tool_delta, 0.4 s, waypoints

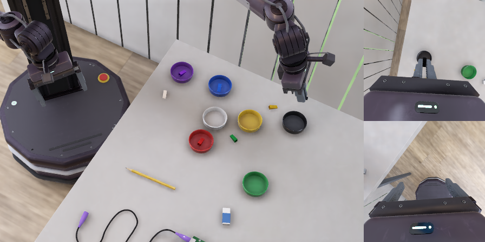R -300 1329 877, 20 97 -16, -92 13 -36, 110. L 347 1273 843, 32 94 -12, -34 -1 -94, 9. Camera 2219, 2 86 51, 100 -2 0

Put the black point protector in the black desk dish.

R490507547500500500500 L484500546500500500491
